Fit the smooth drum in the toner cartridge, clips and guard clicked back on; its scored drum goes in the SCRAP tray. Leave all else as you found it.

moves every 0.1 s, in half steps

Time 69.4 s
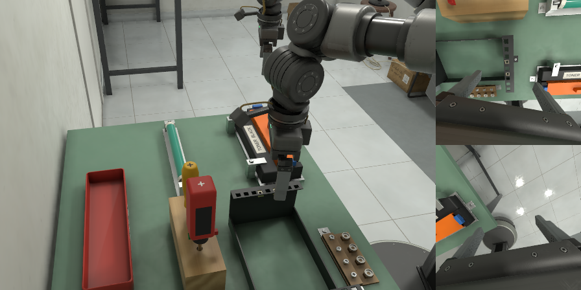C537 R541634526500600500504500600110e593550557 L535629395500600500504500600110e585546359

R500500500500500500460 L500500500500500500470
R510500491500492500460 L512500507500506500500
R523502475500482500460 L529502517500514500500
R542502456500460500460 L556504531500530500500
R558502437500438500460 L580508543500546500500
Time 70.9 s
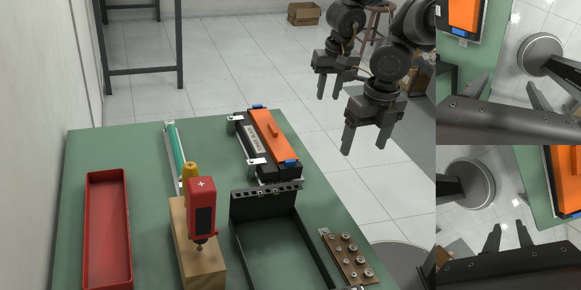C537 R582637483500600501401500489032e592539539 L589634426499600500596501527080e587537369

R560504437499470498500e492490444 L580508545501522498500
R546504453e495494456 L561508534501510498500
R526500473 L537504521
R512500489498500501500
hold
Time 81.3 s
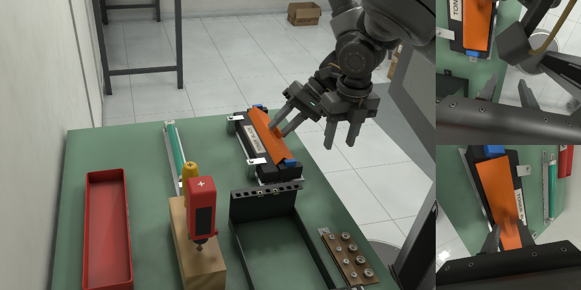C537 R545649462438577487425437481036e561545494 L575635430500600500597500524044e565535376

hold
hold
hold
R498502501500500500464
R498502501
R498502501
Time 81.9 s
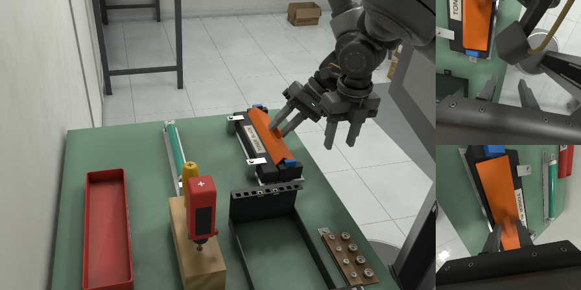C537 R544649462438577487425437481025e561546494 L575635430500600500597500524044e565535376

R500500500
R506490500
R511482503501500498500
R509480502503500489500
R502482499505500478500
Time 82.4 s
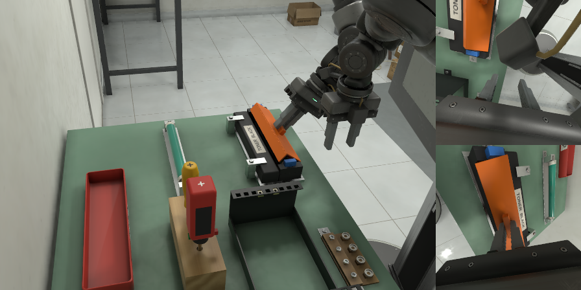C537 R546647462440579487423438481011e562543496 L575635430500600500597500524044e565535376

R494482500506500469500
R492482500507500463500
R489478499508500459500
R491478496508500459500
R491476496508500459500e503494534
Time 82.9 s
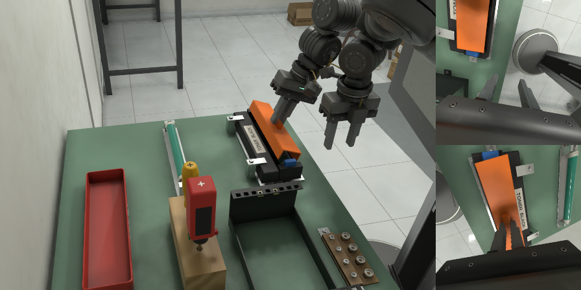C537 R544642462468595494408468478011e560541515 L575635430500600500597500524044e565535376

R493476496508500459500
R493476498508500461500
R493478498507500463500
R494482500505500472500
R496488499505500480500
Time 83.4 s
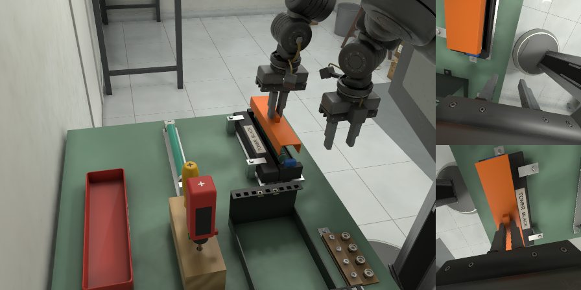C537 R542637461496600499403496477011e560541517 L575635430500600500597500524044e565535376

R500494500503500489500
hold
R500498500
hold
hold
B504500500
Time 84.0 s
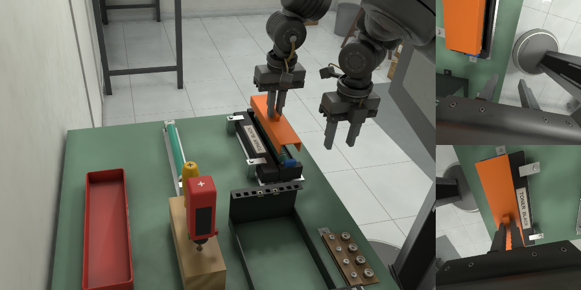C537 R542636461500600500403500477011e560541516 L575635430500600500597500524044e565535376

B517500500
B533500500
B546500500
B549500501
B545500501
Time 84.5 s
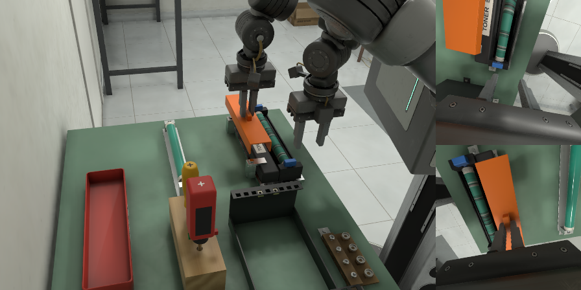C537 R522637461500600500403500477011e543541516 L555636430501600500597499524044e548535376

B531500501
B514500500
hold
hold
hold
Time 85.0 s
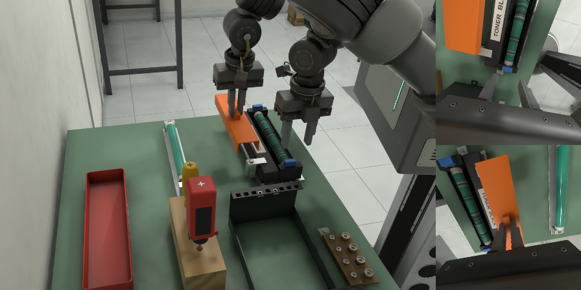C537 R518636461499600500403500477011e535541515 L551635430500600500597500524044e540535376

hold
hold
hold
hold
R483504484 L502522499
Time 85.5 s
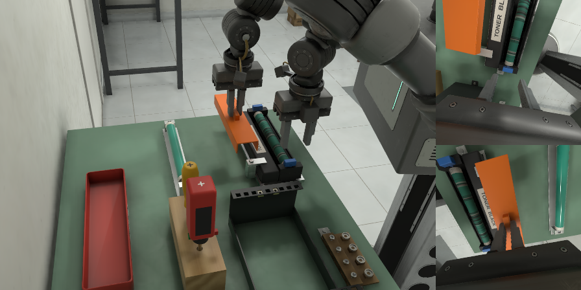C537 R517636461500600500403500477011e535541516 L550635430500600500597500524044e540535376

R463514468502500501500 L500548500
R447540456 L498564501
R447562454 L498560499500502500500
R465572468 L500548500
R486566487501500502500 L500536500
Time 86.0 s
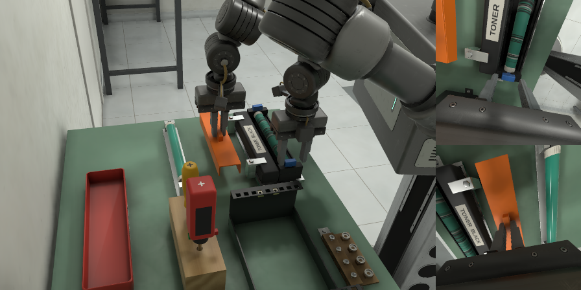C537 R507648452500600502403500477011e531550504 L550648430500600500597500523044e533545380

R498552499 L501520502
R501536502
R500518500
hold
hold
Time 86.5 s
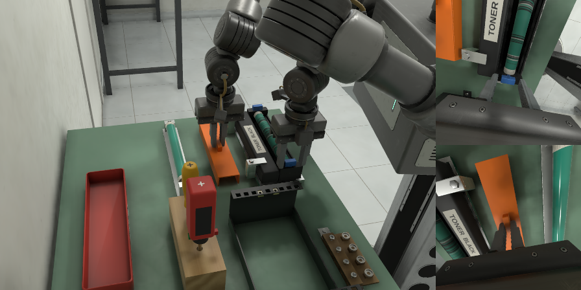C537 R507654452499600502403499477011e529556502 L550650430500600500597500523044e532547381

hold
R501500502500500500533 L500500500498500501460
L500500500498500501460
L500500500500500500460
hold
L502500499500500500470
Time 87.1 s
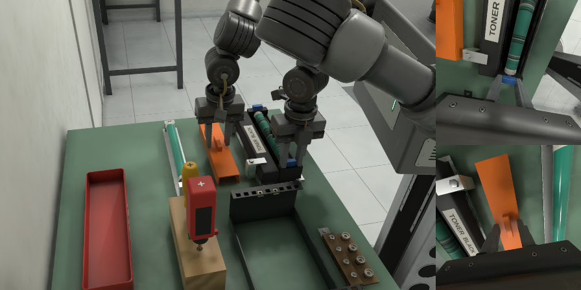C537 R507654452499600502403500477043e529556503 L550650430500600500597500523027e532547381

hold
L504500501500500500500
hold
hold
hold
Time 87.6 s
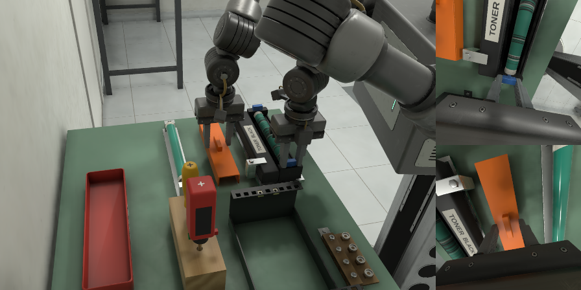C537 R507654452499600502403500477044e529556503 L550650430500600500597500523027e532547381

hold
hold
R502474499e510478499 L504488501
R505450505e517460508 L502476501
R522430527 L496462499
R543434555 L485456498
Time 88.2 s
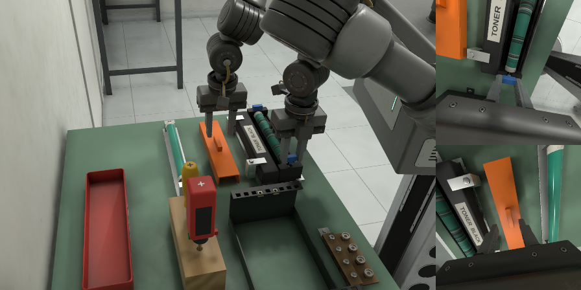C537 R509645455499600502403499477044e532550505 L549646429500600500597500523027e534544380

R559456582498500499500 L460480496e509488473
R565482599 L434500494
R571498605e517480611 L438520493
R573502607e524482607 L459530494
R577502606499500498500e528486606 L484530496
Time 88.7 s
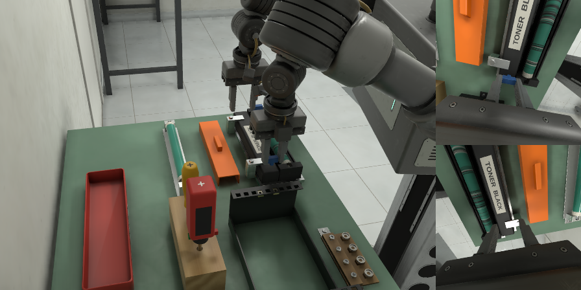C537 R525641478499600500403499477044e536542529 L538648428500600500597500523027e533546375

R576506600 L496524499
R558522578 L501512502
R537542554
R517548525
R506540509
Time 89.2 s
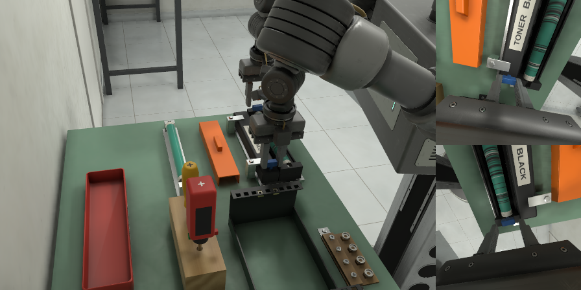C537 R535648492500600500403500477044e538545545 L538650428500600500597500523027e532548376

R502522499
hold
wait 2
R500500500500500500460 L500502500500500500510
R499500498500500500460 L500502500500500500505
R500500500500500500460
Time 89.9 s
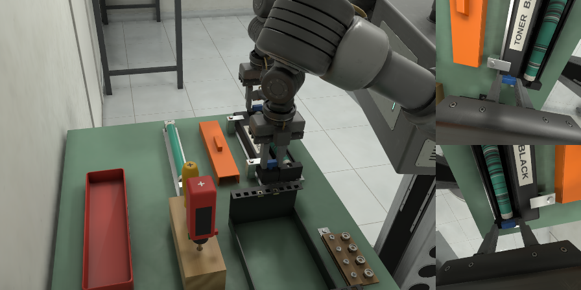C537 R535650492500600500403500477037e536548544 L538650428500600500597500523027e532548376

R500500500500500500463
R502500501
hold
hold
hold
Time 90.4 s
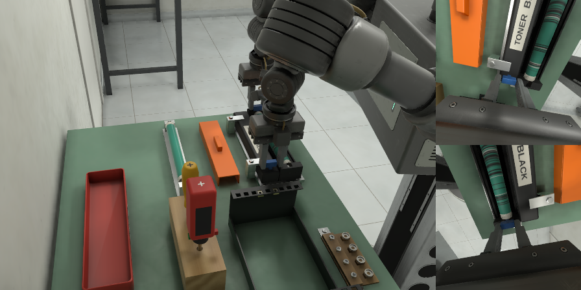C537 R535650492500600500403500477027e536548544 L538650428500600500597500523032e532548376

hold
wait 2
R502486501 L501476502
R502474501 L502458508
R501458510 L511454541
R499456519 L520472577
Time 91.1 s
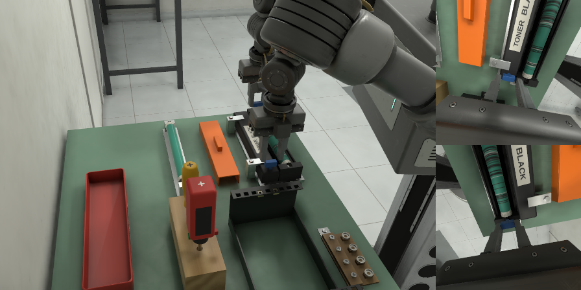C537 R535646492500600500403500477027e538545545 L538644430500600500597500523032e534544377

R494472533e528480534 L524490607e503490605
R489488538e522490536 L522504614e503500613
R491498527e513496526 L521518602e500512603
L518530578e495526584
L511540543e491532552
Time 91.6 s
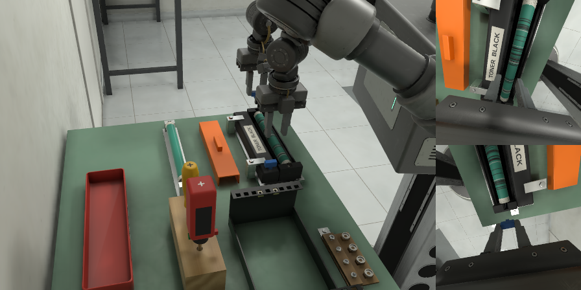C537 R533643499500600500403500477027e542543552 L543645452500600499597500523032e534545401

L504546515e487534528
L499542502e487530512
L498534499e489524507
L498520501
hold
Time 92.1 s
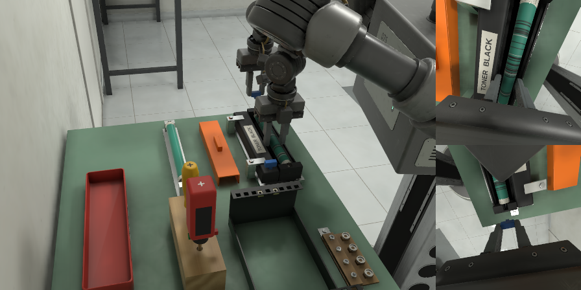C537 R533643498500600500403500477027e542543551 L543654456500600500597500523032e532552405

hold
hold
L499500498500500500483
hold
hold
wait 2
